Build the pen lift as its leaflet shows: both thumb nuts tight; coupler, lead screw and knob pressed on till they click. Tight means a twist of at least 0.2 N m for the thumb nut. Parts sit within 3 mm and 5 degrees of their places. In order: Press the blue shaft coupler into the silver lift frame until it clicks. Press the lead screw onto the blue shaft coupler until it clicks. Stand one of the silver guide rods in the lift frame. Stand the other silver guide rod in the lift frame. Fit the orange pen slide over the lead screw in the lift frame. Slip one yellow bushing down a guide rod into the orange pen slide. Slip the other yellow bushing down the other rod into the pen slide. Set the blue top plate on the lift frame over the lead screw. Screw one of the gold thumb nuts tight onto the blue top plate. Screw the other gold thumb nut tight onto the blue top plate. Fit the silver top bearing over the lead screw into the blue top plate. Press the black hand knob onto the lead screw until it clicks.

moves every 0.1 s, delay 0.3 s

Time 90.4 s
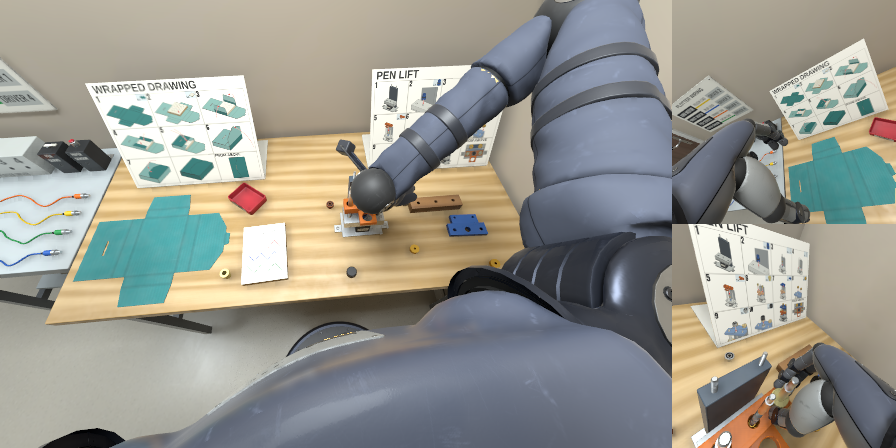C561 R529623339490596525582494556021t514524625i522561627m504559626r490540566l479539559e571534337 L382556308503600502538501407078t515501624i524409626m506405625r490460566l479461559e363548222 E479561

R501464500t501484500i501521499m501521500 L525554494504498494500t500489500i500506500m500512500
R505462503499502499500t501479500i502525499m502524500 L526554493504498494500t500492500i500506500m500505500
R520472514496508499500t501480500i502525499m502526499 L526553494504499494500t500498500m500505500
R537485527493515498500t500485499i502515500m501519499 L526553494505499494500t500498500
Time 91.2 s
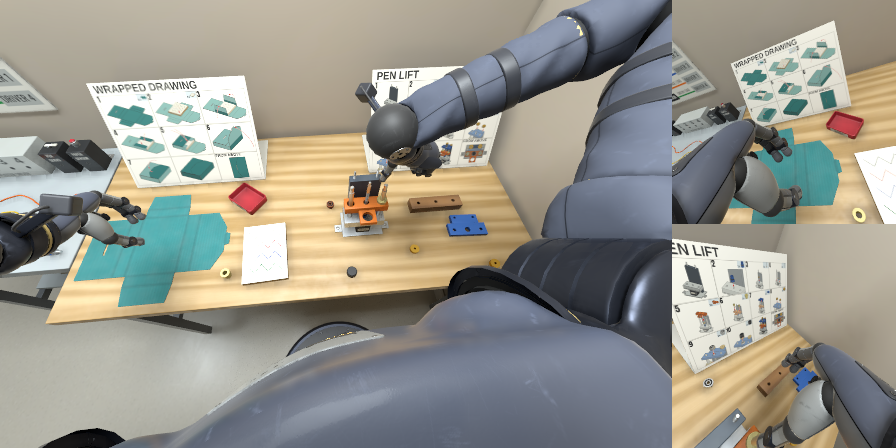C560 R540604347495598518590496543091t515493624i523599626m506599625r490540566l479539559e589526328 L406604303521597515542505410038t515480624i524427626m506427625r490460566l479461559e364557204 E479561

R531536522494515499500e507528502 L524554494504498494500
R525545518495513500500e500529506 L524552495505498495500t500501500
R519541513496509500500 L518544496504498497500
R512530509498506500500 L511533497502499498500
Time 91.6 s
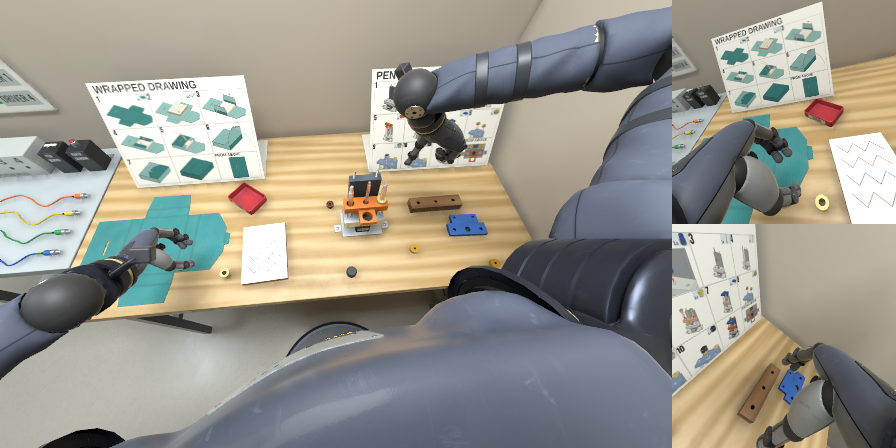C560 R559611360500600506599499517093t515493624i524601625m506601625r490540566l479539559e600532322 L418627301530593521545506411035t515478624i524428625m506428625r490460567l479461560e365565206 E479561

R505516504499503500500e498510503 L505518498
R501505500500501500500
hold
L500500500500500500500
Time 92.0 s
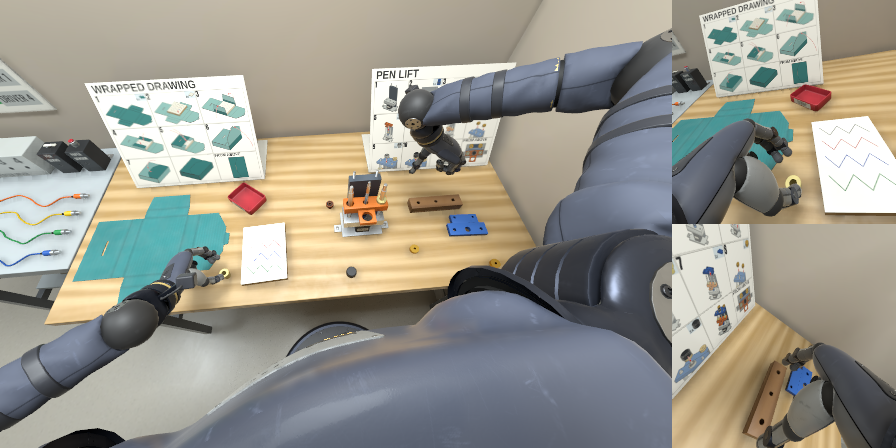C561 R566627364500600500600500504093t515493624i523601625m507601625r490540566l479539559e599541325 L425645299534590526547508412036t515479624i524428625m506428625r490460567l479461560e368578208 E479561

R500499500
hold
L499499500
R500500500 L499504501
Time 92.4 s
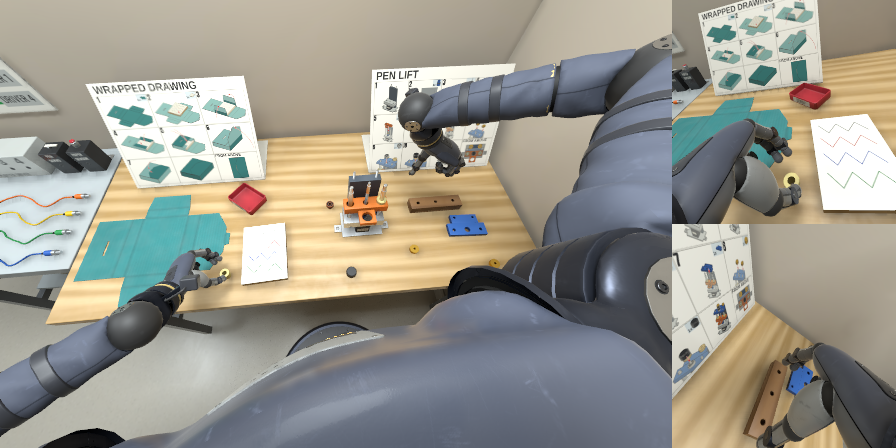C561 R566628364500600500600500504093t515493624i523601625m507601625r490540566l479539559e599543325 L425646299534590526547508412036t515479624i524428625m506428625r490460567l479461560e369579208 E479561

L499514501
L499520501
L499519501
L500514500
hold
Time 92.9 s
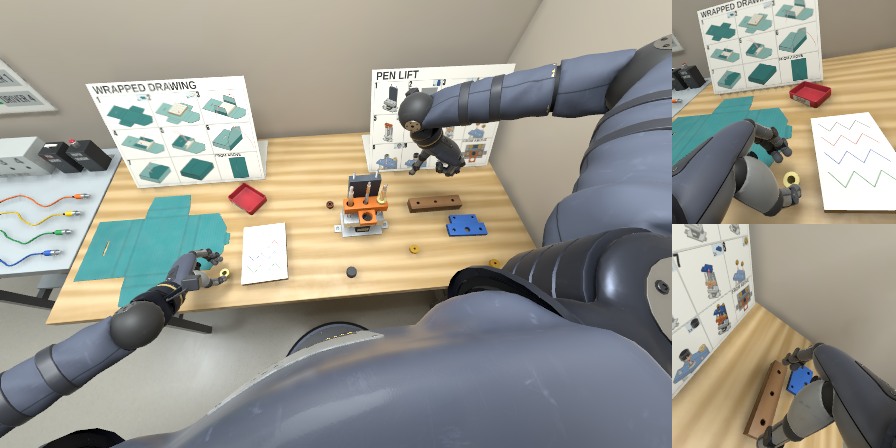C561 R566628365500600500600500504093t515493624i523601625m507601625r490540566l479539559e599543325 L425649300534590526547508412036t515479624i524428625m506428625r490460567l479461560e369580208 E479561

hold
hold
Lt501494500i498503500m498503501
hold
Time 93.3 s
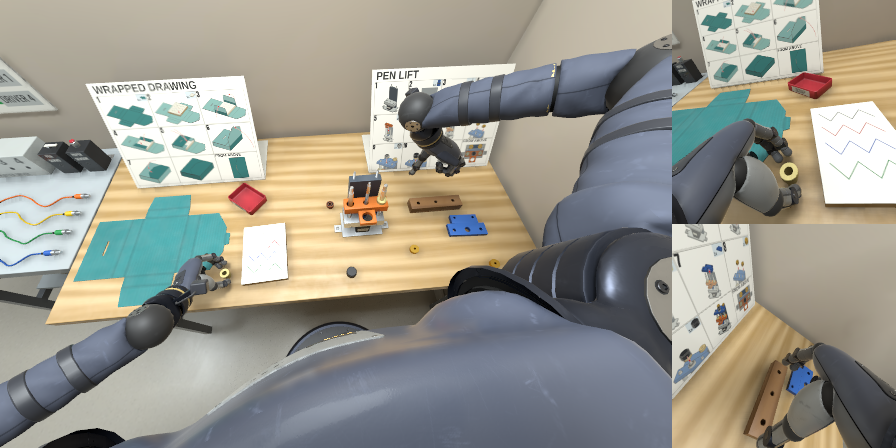C561 R566628365500600500600500504093t515493624i523601625m507601625r490540566l479539559e599543325 L425655300534590526547508412036t515479624i524428625m506428625r490460567l479461560e371584209 E479561

Lm498503501
Lt500498500i500503500m499503500
Lm500503500
Li500503500m500503500
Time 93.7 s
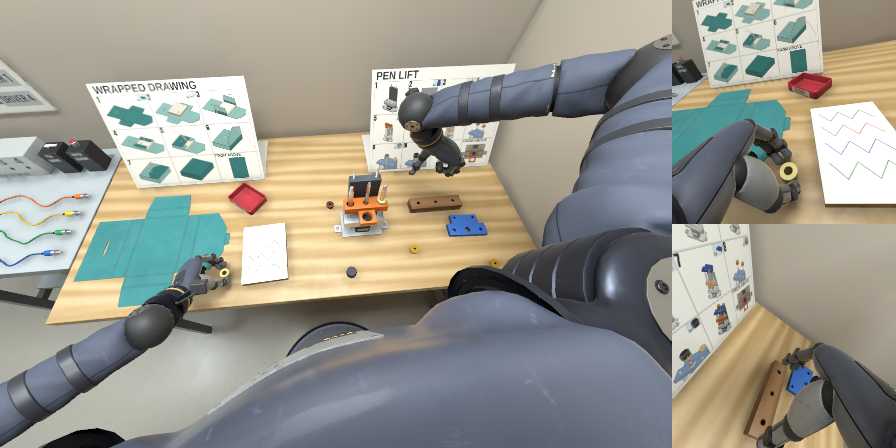C561 R566628365500600500600500504093t515493624i523601625m507601625r490540566l479539559e599543325 L425655300534590526547508412029t516474624i522430625m504430626r490460567l479461560e371584209 E479561

Li500503500m500503500
Lm500503500
Li499503500m500504500
Li499503500m500504500
Lm500504499
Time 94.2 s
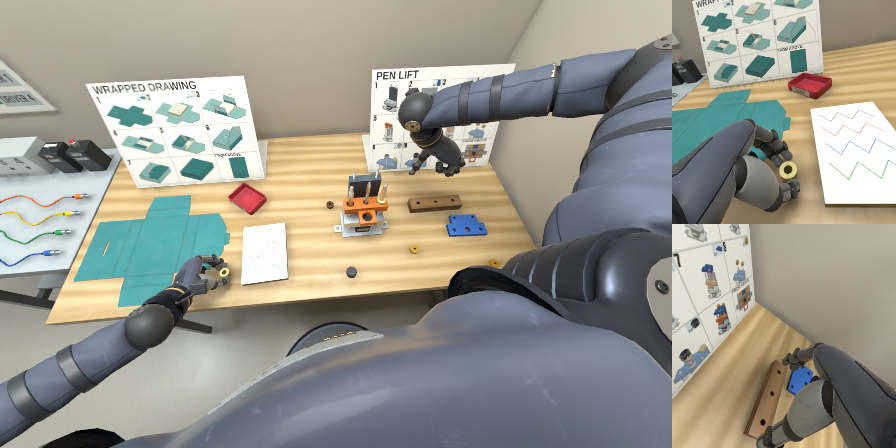C561 R566628365500600500600500504093t515493624i523601625m507601625r490540566l479539559e599543325 L425654300534590526547508412024t516473624i522434625m504434626r490460567l479461560e371584209 E479561

Lt500499500i500503500m500505499
Lt500498500i500503500m501505499
Lt500497500e497495505
Lt500495499i500503500m501505498e495492509
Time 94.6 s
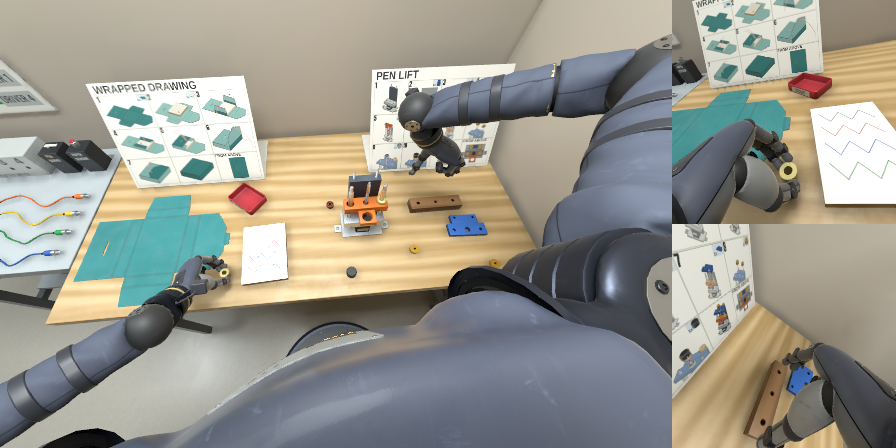C561 R566628365500600500600500504093t515493624i523601625m507601625r490540566l479539559e599543325 L425654300534590526547508412021t516474624i521437625m503439626r490460567l479461560e370584209 E479561

Lt500493499m501506498e495492510
Lt500492498m500506497e496492510
L502497501e497493509
L508487504500498500500e498496510
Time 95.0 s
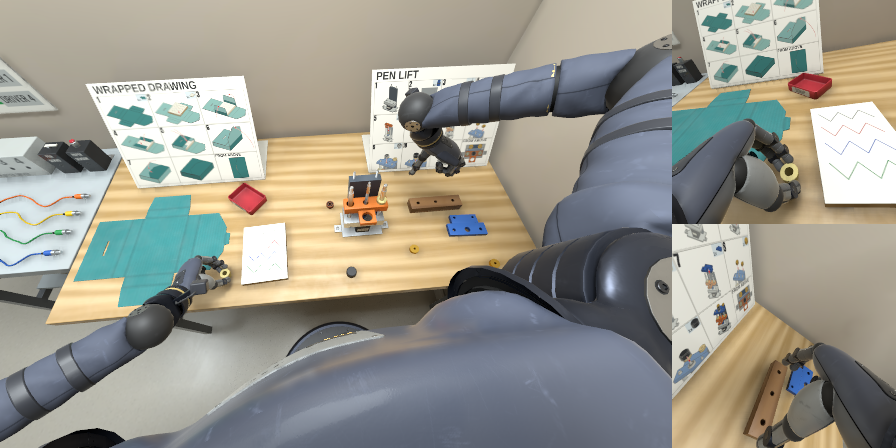C561 R566628365500600500600500504093t515493624i523601625m507601625r490540566l479539559e599543325 L425654300534590526547508412020t516474625i521438626m504441626r490460567l479461560e369582211 E479561

L518477508500497500500
L533473514500494500500
L545471519500492500500
L549470521500492500500e522530553
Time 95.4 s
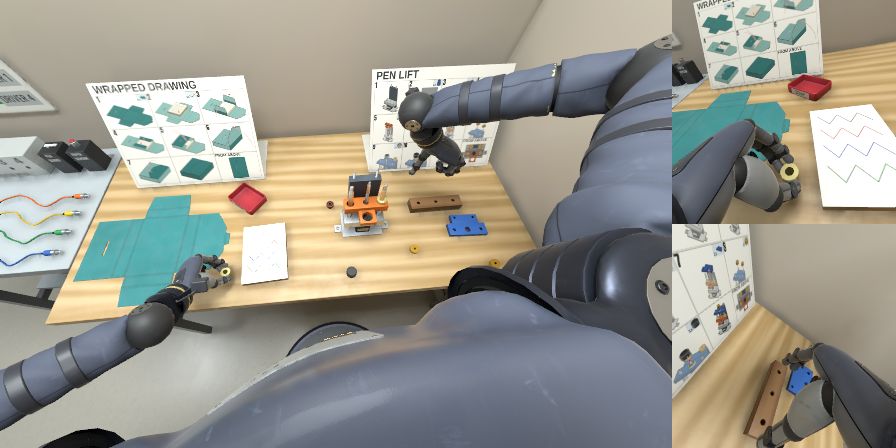C561 R566628365500600500600500504093t515493624i523601625m507601625r490540566l479539559e599543325 L425653300534590527548508412018t516474625i522439626m504442626r490460567l479461560e368579215 E479561

L549470522500492500500e529529559
L549471521500491500500e538528561
L549471521500491500500e546524561
L548470521500492501500e552518559
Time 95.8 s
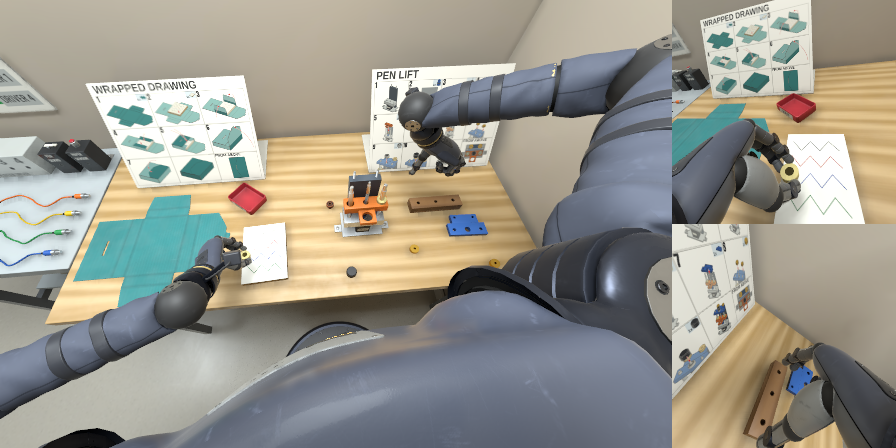C561 R566628365500600500600500504093t515493624i523601625m507601625r490540566l479539559e599543325 L443639308531590531557508418018t517474625i522439626m504442625r490460567l479461560e374589232 E479561

L548471521499492500500e555507559
L548471521500491500500e559500555
L547472520500492500500e556487551
L542475517500493500500e541454556
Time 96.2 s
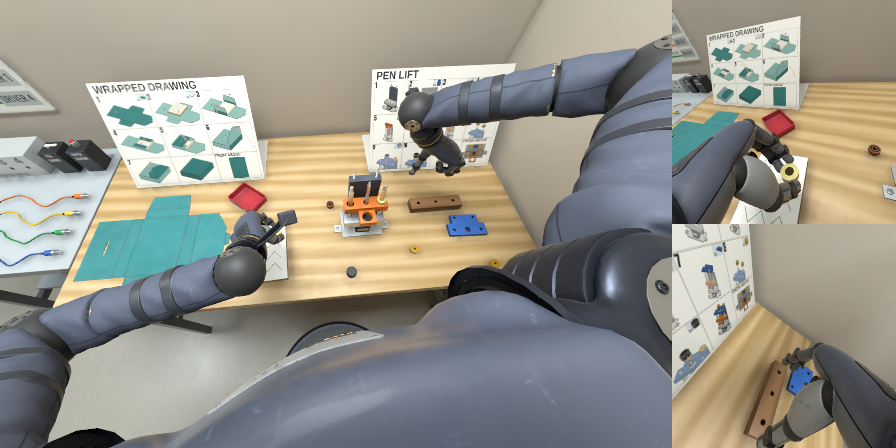C561 R566628365500600500600500504093t515493624i523601625m507601625r490540566l479539559e599543325 L465626318527590534567508426018t517474625i522439626m504442625r490460567l479461560e394599258 E479561

L535478515500494500500e532435553
L534477515500494500500e536437542
L540474518499493500500e547444532
L542476518499493500500e549457521
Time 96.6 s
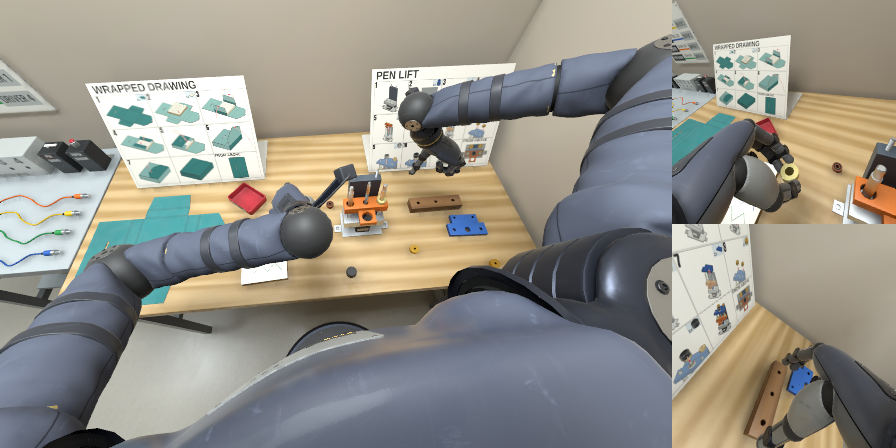C561 R566628365500600500600500504093t515493624i523601625m507601625r490540566l479539559e599543325 L485614327522590537576508435018t517474625i522439626m504442625r490460567l479461560e416590283 E479561

L534486513500495500500e539478510
L520495508500497500500e524494503
L507498504e510499501
Le502500500
